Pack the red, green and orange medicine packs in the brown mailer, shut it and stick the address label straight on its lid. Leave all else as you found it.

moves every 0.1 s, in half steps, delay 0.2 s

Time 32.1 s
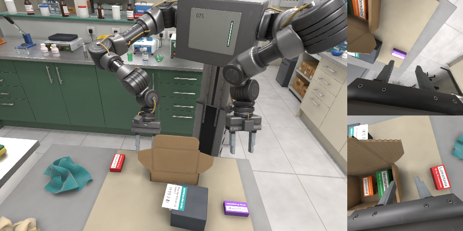C533 R470644403498588453400500504049e420565473 L565622385506591460599500514057e585515378

R404514522500498500500
R425510516
R460506509
R487502503
hold
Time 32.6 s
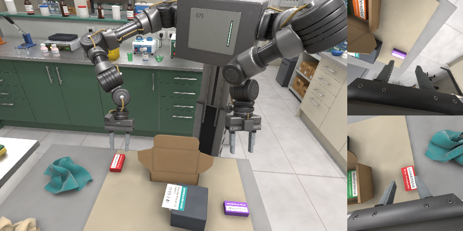C533 R446647408499588453400500502049e410563488 L564622385506591460599500514057e584515378

hold
R500500500500498500526
hold
R500498500500500500500
hold
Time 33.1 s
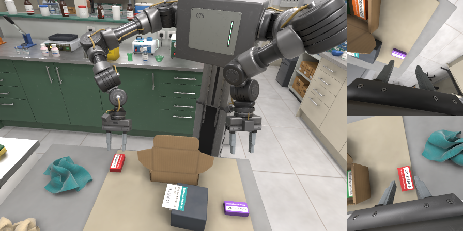C533 R445647408499588453400500501050e410563488 L564622385506591460599500514057e584515378

hold
hold
R500504500
R500524496
R500546491
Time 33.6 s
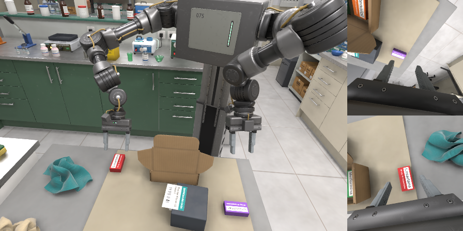C533 R445647408499588453400500502075e410563488 L564622385506591460599500514057e584515378

R500556487e520530487
R500554487e520526487
R502546487e517522488
R500538491
R500522496
